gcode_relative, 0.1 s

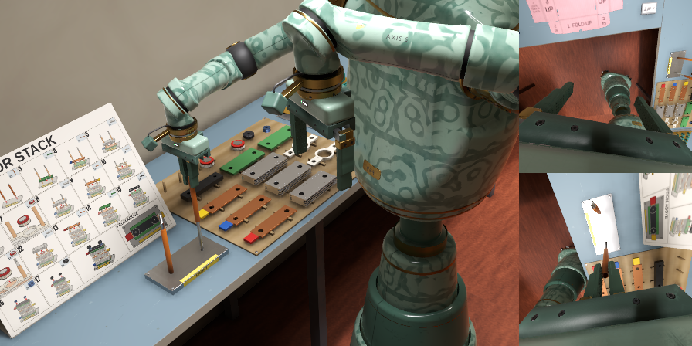R 454 -275 216, 0 1 -100, 35 -94 -1, 12. L 427 254 527, 0 0 -100, 0 -100 0, 110. Base. Camera 880 987 1068, -36 -76 -54, -88 47 -8

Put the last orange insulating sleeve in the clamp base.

T1 G91 G1 X-0.8 Y0.4 Z-22.3 A0.0 B0.0 C0.0 S8.7
